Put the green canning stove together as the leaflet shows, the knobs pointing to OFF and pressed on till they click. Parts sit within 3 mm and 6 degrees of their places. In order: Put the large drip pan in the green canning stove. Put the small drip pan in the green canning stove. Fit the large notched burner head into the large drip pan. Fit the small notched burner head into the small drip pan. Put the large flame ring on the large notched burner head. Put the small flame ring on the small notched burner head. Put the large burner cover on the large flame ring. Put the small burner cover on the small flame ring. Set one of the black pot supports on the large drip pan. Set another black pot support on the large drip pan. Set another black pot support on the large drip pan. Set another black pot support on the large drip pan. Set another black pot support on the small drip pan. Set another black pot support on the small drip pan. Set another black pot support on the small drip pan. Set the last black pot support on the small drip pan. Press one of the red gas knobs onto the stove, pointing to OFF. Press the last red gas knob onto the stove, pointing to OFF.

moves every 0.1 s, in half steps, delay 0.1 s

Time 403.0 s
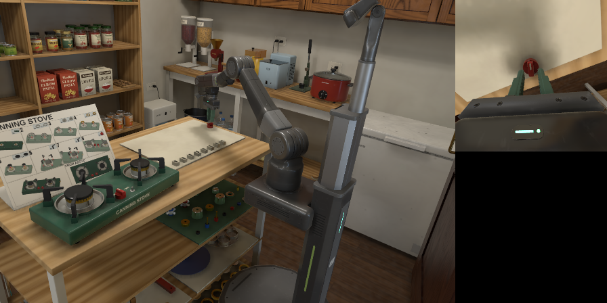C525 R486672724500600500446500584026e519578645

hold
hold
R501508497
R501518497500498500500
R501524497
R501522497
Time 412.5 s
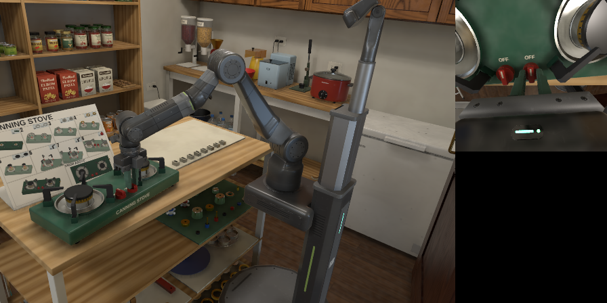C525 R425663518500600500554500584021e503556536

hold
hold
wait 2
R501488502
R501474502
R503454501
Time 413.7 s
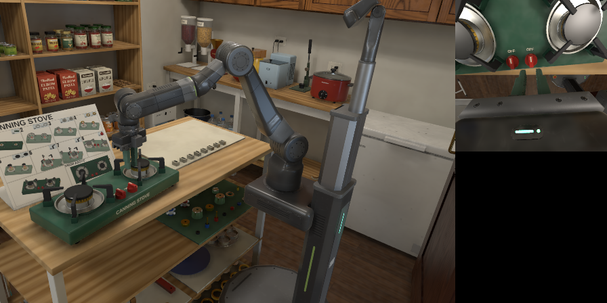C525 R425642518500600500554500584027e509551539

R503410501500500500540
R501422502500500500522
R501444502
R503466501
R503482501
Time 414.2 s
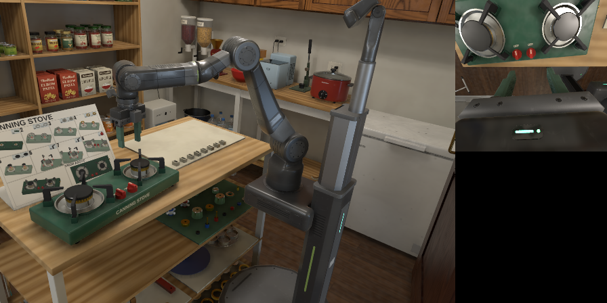C525 R425622518500600500554500584072e514546542

hold
hold
hold
hold
hold
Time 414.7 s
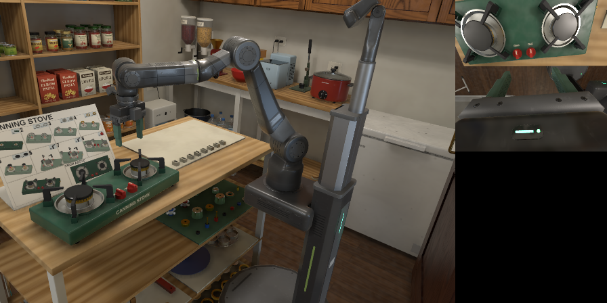C525 R425621518500600500554500584081e514546542

hold
hold
hold
hold
hold
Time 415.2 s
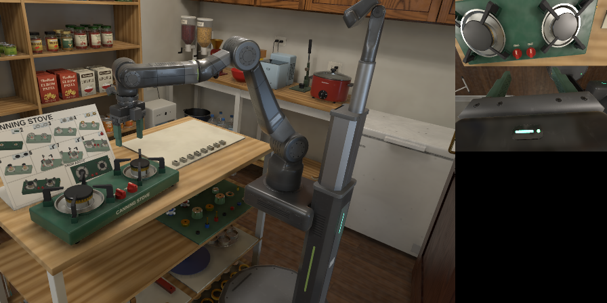C525 R425621518500600500554500584081e514546542

done
